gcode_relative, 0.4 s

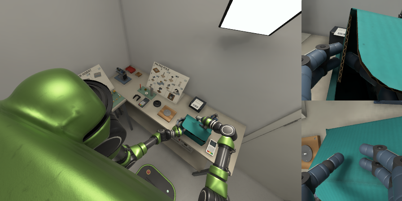R 614 -6 180, 37 31 -87, -1 -94 -34, 21, tips 0 -20 145, 12 19 147, -12 18 147. L 588 84 113, 100 -7 -2, -7 -99 10, 3, tips 0 -3 142, 12 -21 148, -12 -24 146. Base. Camera 91 48 928, 47 39 -79, 64 -77 0

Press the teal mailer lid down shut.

T1 G91 G1 X-0.1 Y0.4 Z-1.1 A0.0 B0.0 C0.0 S21.6
T1 M100 (middle) 0.0 1.2 -0.4
T2 G91 G1 X-67.0 Y1.4 Z3.7 A0.6 B1.7 C-0.2 S28.2
T2 M100 (thumb) 0.0 19.8 2.8
T2 M100 (index) 0.0 -2.6 -0.9
T2 M100 (middle) 0.0 -4.3 0.1
